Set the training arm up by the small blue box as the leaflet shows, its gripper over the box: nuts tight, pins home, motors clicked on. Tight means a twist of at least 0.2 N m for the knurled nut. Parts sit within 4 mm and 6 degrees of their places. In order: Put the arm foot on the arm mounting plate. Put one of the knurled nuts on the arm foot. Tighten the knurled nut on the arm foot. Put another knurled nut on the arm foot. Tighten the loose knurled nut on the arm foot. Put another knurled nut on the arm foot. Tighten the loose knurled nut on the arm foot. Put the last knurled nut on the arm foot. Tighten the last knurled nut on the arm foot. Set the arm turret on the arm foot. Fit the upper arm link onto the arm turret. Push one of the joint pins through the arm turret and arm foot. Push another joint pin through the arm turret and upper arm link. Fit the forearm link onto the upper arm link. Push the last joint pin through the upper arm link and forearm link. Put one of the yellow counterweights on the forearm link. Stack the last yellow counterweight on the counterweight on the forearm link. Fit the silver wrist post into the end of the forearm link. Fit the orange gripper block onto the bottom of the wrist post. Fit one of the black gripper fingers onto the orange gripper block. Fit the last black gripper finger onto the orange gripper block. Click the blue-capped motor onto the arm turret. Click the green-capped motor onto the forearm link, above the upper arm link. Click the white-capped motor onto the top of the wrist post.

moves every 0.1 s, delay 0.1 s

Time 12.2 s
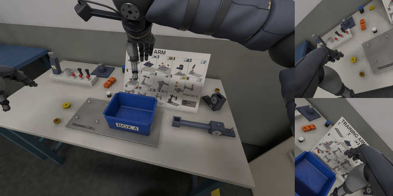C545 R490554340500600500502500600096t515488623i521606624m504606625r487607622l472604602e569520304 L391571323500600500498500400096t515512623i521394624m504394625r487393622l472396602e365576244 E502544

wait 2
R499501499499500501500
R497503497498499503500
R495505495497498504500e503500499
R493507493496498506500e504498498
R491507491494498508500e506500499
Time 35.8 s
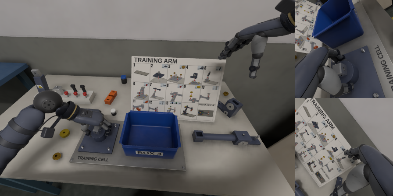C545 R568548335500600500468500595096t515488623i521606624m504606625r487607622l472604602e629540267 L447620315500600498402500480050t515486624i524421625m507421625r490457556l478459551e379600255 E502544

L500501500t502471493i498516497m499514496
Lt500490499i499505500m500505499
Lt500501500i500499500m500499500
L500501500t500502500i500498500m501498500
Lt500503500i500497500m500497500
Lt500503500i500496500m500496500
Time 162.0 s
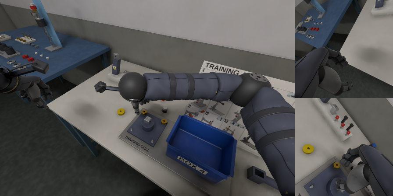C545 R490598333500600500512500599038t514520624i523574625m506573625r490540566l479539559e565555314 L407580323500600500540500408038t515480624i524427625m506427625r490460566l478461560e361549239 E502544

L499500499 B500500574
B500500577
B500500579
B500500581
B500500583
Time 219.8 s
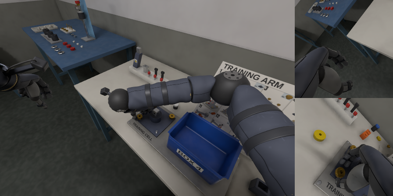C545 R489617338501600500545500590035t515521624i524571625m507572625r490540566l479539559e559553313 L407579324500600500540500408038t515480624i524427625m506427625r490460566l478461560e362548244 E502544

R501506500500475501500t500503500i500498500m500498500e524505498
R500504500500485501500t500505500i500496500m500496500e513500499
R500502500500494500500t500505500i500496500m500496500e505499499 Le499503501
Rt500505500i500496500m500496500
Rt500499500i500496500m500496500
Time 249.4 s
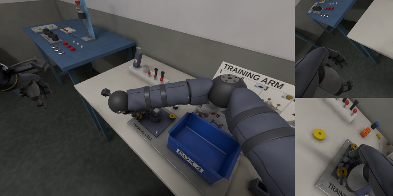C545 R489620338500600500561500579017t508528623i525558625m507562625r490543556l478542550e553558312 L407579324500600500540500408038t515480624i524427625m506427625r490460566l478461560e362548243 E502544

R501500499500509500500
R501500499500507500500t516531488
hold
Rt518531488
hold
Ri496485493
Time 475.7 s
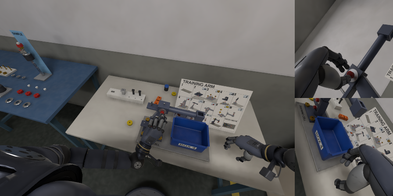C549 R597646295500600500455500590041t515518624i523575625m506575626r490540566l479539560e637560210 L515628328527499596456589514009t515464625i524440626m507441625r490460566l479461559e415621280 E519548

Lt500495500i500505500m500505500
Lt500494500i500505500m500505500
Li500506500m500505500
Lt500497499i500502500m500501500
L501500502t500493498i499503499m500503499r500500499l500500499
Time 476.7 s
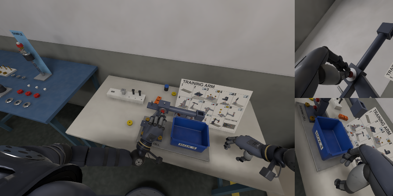C549 R597646295500600500455500590041t515518624i523575625m506575626r490540566l479539560e637560211 L516628332527498596456589514000t515455624i524447625m507447625r490460561l479460555e416621282 E519548

Lt501491497i499506498m499505498r500499498
Lt501488496i498507498m499506497r500499497l500500498
Ll500499498
L499500498r500499497l500499498
L497500490t501493497i499504498m500504498
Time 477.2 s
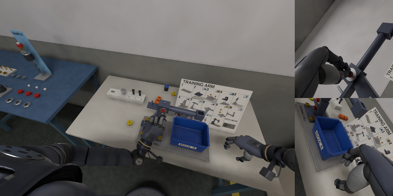C549 R597646295500600500455500590041t515518624i523575625m506575626r490540566l479539560e637560210 L516628331527499596456589514000t515454624i524448626m506448625r490459558l478459553e416621282 E519548

L495500482t501494497
L493499477t501492497i499505498r500499500
L493499478t501490496m500505497
L495500483t501489496i499506498
L498500490m500506497r499499499l500500499
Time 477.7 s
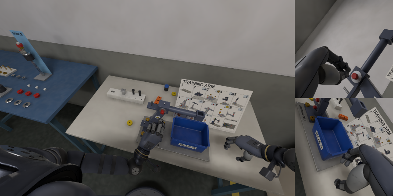C549 R597646295500600500455500590041t515518624i523575625m506575626r490540566l479539560e637560210 L513628321527499596456589514000t515455624i524448625m506448625r490458557l478459552e413622277 E519548

L499500496t501489496i498506498
hold
Lt500497499i499502499m499502499r500499498l500499499
L500500500t501498499i500501499m499501500r500501500l501500501
L497495498497499500500t501501500i500498500m499498501r500501501
L491487495491498502500t500514501i502488502m500486502r500502504l501501503
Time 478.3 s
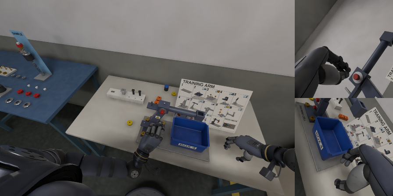C549 R597646295500600500455500590041t515518624i523575625m506575626r490540566l479539560e637560210 L512627320527499596456589513000t515456624i524448625m506447625r490457556l478458551e412621276 E519548

L483481497484497504500t500527501i502477501m500477501r500502507l501502506
L475479503478495506500t500531500i501473500m500475500r500501504l500501504e470483493
L470485512473494507500i499481499m500482499e469479498
L467494522470494506500t500510499i498491499m500491499r500500502l500500502e471476504
L467505530469494506500e474473512
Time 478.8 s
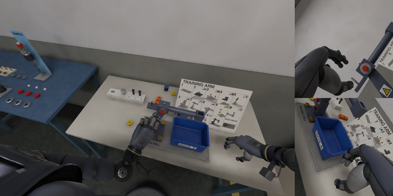C549 R597646295500600500455500590041t515518624i523575625m506575626r490540566l479539560e637560211 L498621324516544588448580469054t515487624i525419626m506419626r490459562l478460557e396612274 E519548

L467515536469494505500e478469519
L468523539470494504500r500500502l500500501e481467522
L470530539471494504500l500500501
L472536538473494503500
L474541535475494502500
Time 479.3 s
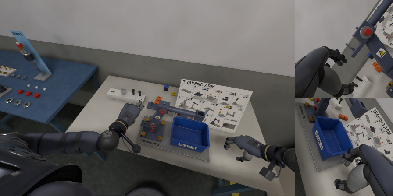C549 R597646295500600500455500590041t515518624i523575625m506575626r490540566l479539560e637560210 L481636343503585553449547428055t515488624i524418626m506418625r490459565l478460559e387596284 E519548

L477545532477495501500l501501501
L480548529478496500500
L483551526480496500500
L485553522482496500500e514506514
L488551516485497500500e516508513
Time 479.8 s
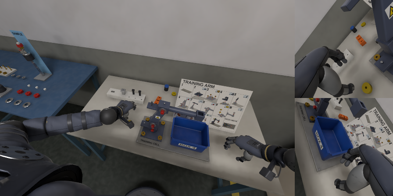C549 R597646295500600500455500590041t515518624i523575625m506575626r490540566l479539560e637560210 L470664357500599516456514412055t515488624i524418626m506418625r490459566l479461560e391595291 E519548

L491546512488497500500e516510510
L494538507491498500500
L497526504494499500500
L498515502497499500500
L499506501
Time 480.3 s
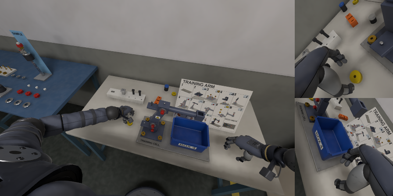C549 R597647295500600500455500590041t515518624i523575625m506575626r490540566l479539560e637560210 L466682360500600500459500409055t515488624i524418626m506418625r490459566l479461560e397599295 E519548

hold
L500500499500500500500
hold
L500504500
L500511499
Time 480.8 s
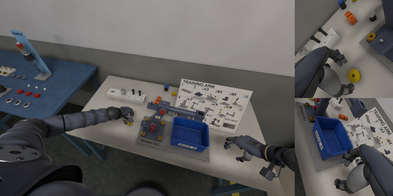C549 R597646295500600500455500590041t515518624i523575625m506575626r490540566l479539560e637560210 L466683360500600500459500409055t515488624i524418626m506418625r490459566l479461560e398600295 E519548

L500518499
L500520499
L500519499
L500514500
L500509500
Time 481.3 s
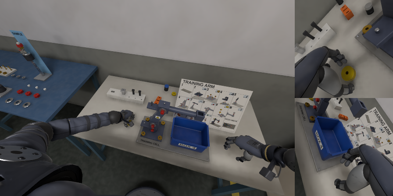C549 R597646295500600500455500590041t515518624i523575625m506575626r490540566l479539560e637560210 L466693360500600500459500409055t515488624i524418626m506418625r490459566l479461560e402604294 E519548

hold
hold
hold
Lt500495500i500505500m500505500
hold
Lt500495500i500505500m500505500
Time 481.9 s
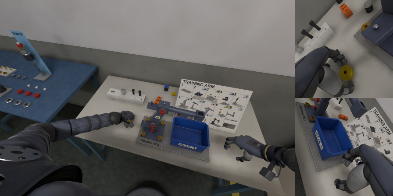C549 R597646295500600500455500590041t515518624i523575625m506575626r490540566l479539560e637560210 L466694360500600500459500409050t515486624i524421626m506420626r490459566l479461560e402605293 E519548

Lt500496500i500506500m500505500
Lt500496500i500506500m500505500
Li500506500m500505500
Lt499496500i500507500m500505500
Lt499496500i500501500m500505500
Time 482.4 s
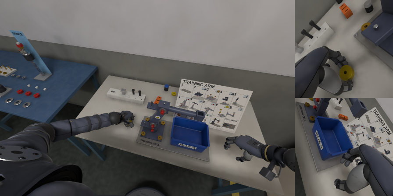C549 R597647295500600500455500590041t515518624i523575625m506575626r490540566l479539560e637560210 L466693360500600500459500409036t515480624i524429626m506429626r490459566l479461560e402605293 E519548

Lt500501500m500505500
Lt500495499i499505499m500503499
Lt501484497i499511498m500507497r500500498l500499498
Lt502473493i498515496m500511495r500500497l501500497
hold
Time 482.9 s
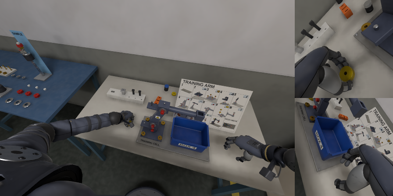C549 R597647295500600500455500590041t515518624i523575625m506575626r490540566l479539560e637560210 L466694360500600500459500409033t515480624i524432626m506431625r490459565l479461559e402605293 E519548

Lt503473493i498514496m500512496r500500497l501500497
Lt503473492i498515496r500500497
Lt503472492l500500498
Lr500500497l500500498
L501493500t503471491i498516495m499513495l500500498
